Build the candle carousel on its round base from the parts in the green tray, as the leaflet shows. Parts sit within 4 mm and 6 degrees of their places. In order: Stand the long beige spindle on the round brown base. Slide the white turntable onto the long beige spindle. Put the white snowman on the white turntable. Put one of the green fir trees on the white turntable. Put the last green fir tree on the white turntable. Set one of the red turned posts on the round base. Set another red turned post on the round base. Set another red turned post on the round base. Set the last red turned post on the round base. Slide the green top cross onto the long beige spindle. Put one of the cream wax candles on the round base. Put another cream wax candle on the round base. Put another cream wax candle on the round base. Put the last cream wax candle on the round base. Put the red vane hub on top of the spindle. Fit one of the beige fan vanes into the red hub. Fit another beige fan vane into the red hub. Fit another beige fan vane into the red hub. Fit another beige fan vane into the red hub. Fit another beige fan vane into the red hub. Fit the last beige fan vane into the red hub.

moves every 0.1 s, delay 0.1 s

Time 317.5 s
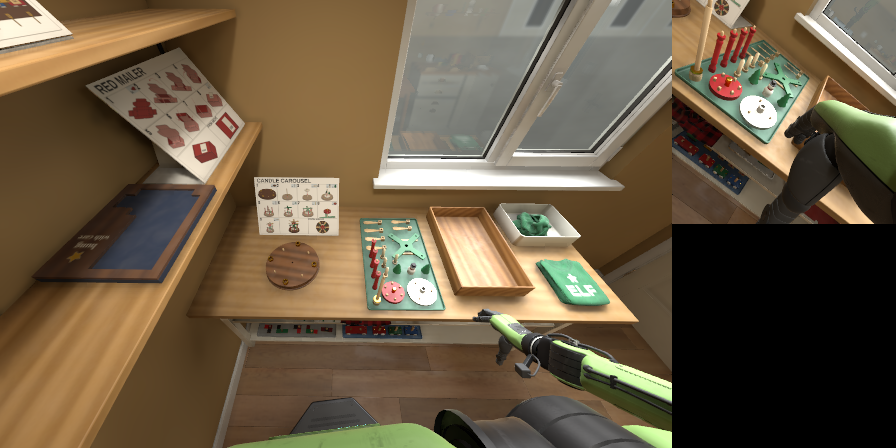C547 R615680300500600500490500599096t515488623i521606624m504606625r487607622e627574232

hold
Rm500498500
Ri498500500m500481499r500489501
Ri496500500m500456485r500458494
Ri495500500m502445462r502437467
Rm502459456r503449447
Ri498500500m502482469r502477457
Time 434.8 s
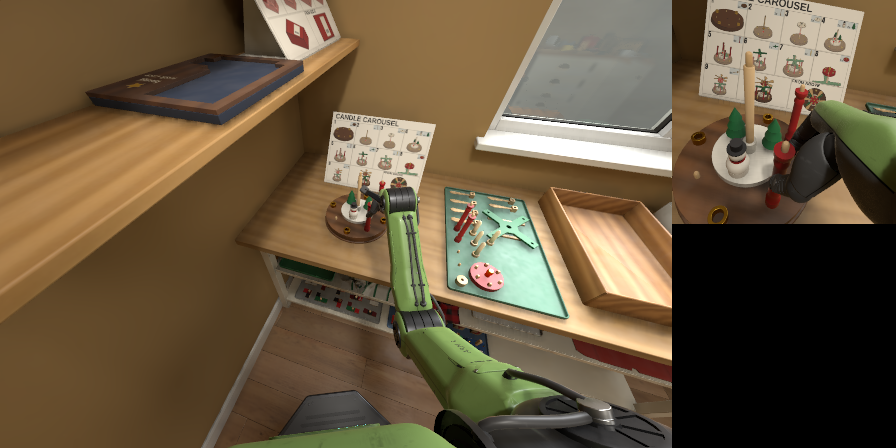C547 R531631384464591521546498589003t516533624i516560625m506544566r490542559e545624287

Rt500505499i500496499
Rt500502500i500499500
Rt500499500i500501500
Rt500498500i500502500
R500500500t500497500i500503500
Rt500496500i500504500
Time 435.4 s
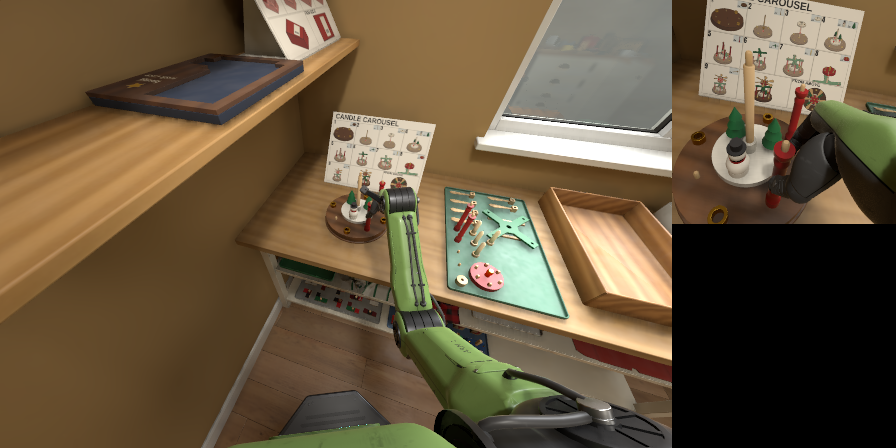C547 R531631384464591520546498589007t516531624i516562626m506544566r490542559e545624287

Rt500493500i500507500m500500502r500499503
Ri499506500r500499505
Rt499496500m500500502r500499505
Rm500500502r500499504
Rm500500502
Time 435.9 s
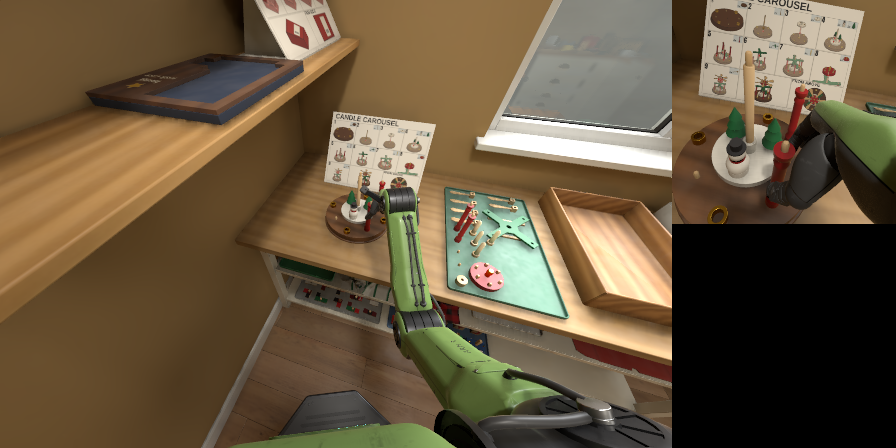C547 R531631384464591521546498589017t515524624i515569626m506544569r490541565e545624287

Rm500500502
R500499500m500500502r500500501
R500492500m500500502
R501483500m500500502
R508473499500503500500m500500502
R518468498500506500500m500500502
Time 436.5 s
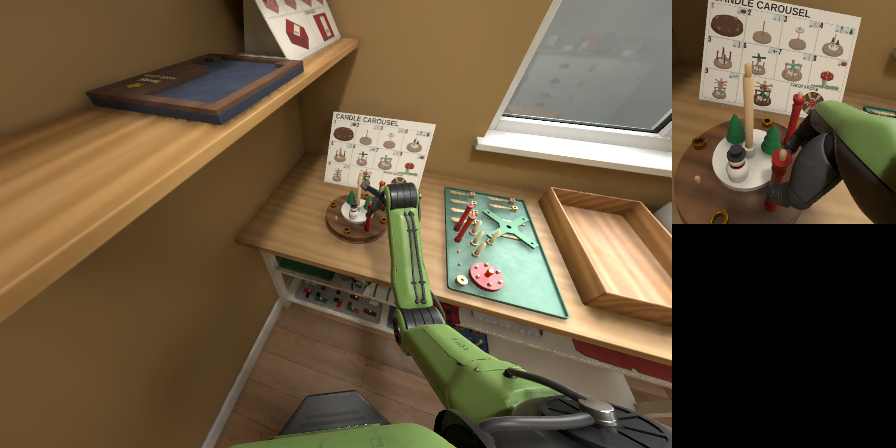C547 R532625383465591521548498588017t515524624i515570626m506543572r490540566e546622289

R534475497500511500500m500500502
R548487496499516501500
R555496495499519501500
R556499494500519500500
R557500494500519500500
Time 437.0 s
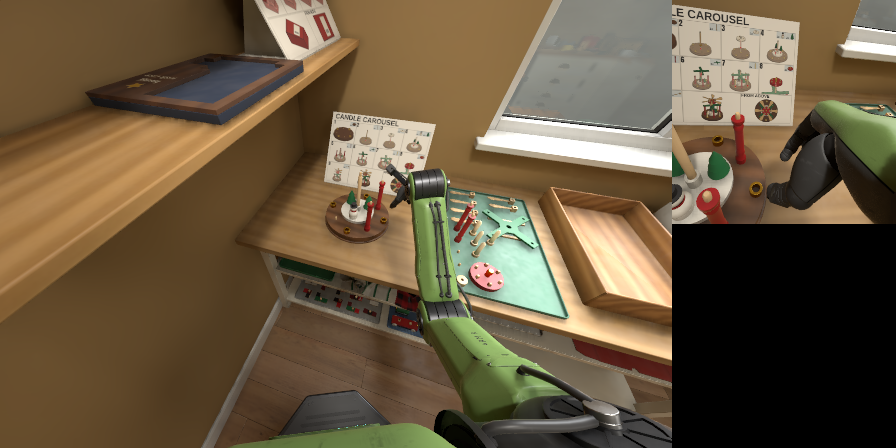C547 R556618382471591530570499571017t515524624i515570626m506543574r490540566e561619290

R557500494499519500500
R557500495499520500500
R557500495500520500500
R557500494500519500500
R556499494500519500500
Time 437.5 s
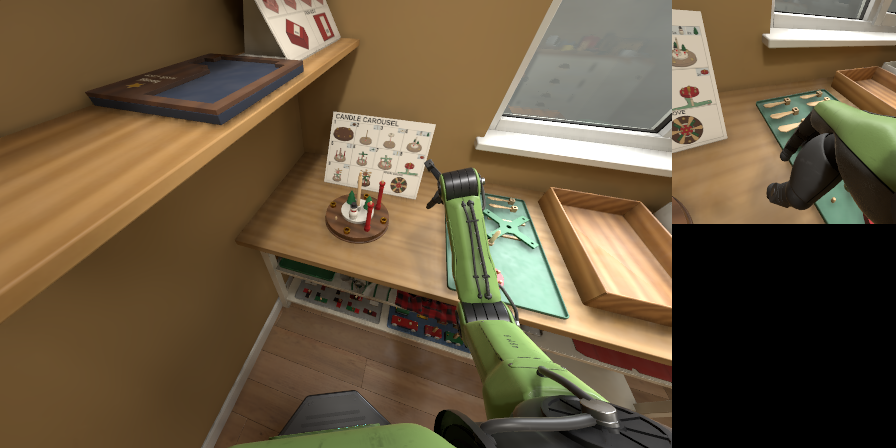C547 R586618380483591538591500542017t515524624i515570626m506543574r490540566e579614288

R555499495499518500500
R554499495499517500500
R546500495500515500500
R534500495500511500500
R519499497
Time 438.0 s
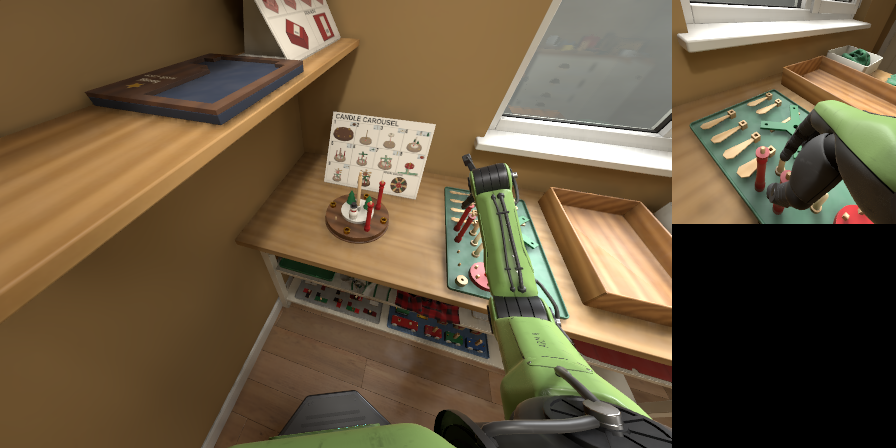C547 R610618378493591540599501515017t515524624i515570626m506543574r490540566e589607287

hold
hold
R500500499
R500500499500500500500
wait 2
R500500499
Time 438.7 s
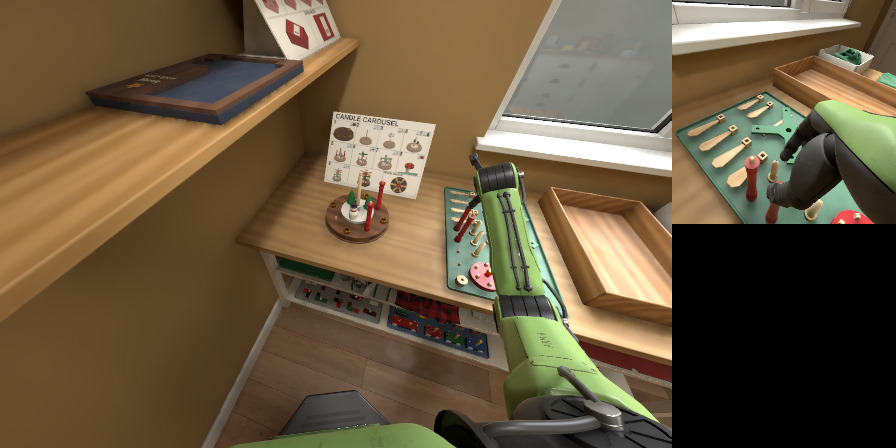C547 R612618377494591540599500514017t515524624i515570626m506543574r490540566e590607287

hold
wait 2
R499508498
R498517496
R498525497500499500500
R499528499500498500500
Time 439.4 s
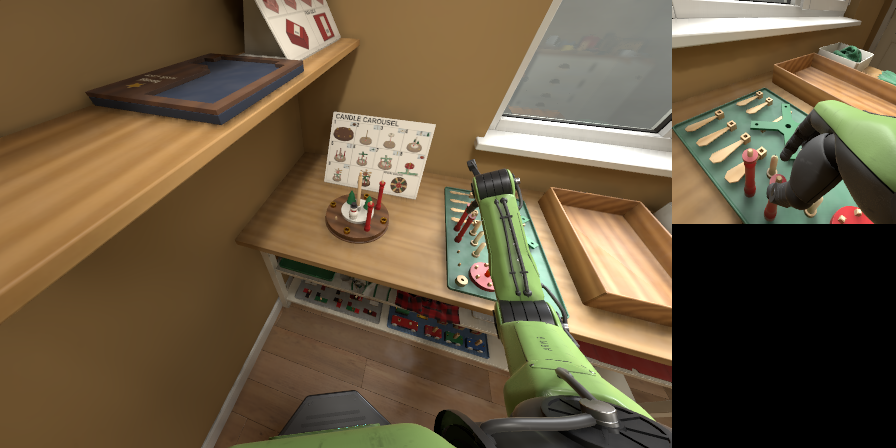C547 R612624376494591540599500515017t515524624i515570626m506543574r490540566e590609284

R500526500500498500500
R500520500
R500511500501499500500
hold
hold
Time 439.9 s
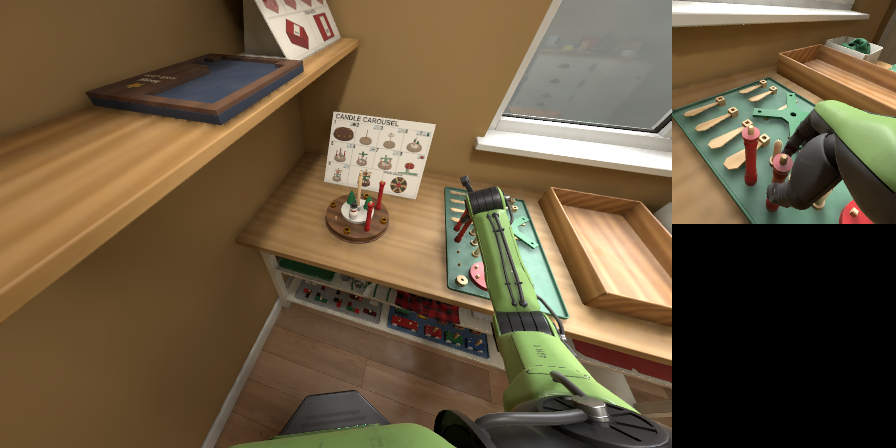C547 R612633376493591541599500517017t515524624i515570626m506543574r490540566e589612281

hold
hold
R500507499499499500500
R500513499t500504500i500495500
R500511499500499500500t500505500i500494500
R500504500t500505500i500494500
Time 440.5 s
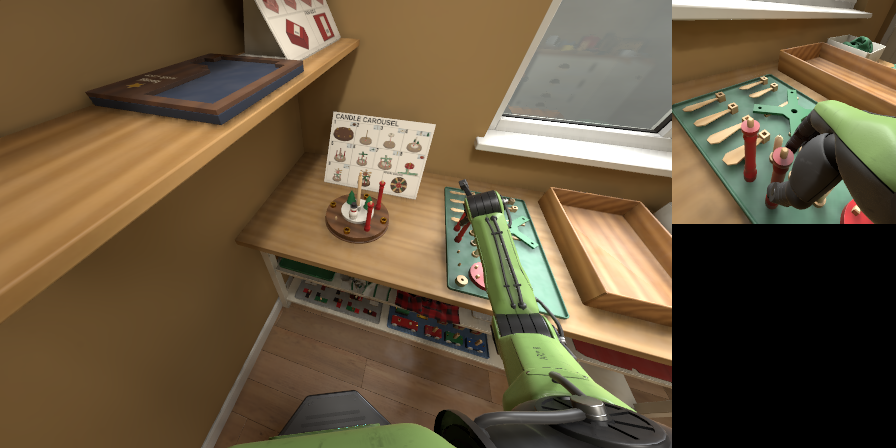C547 R612636376493591540598500518013t515527624i515566626m506543574r490540566e589613280

Rt500505500i500494500
Rt500504500i501494500
Rt500504500i501493500
Rt500505500i501493500
Rt500503499i500496499
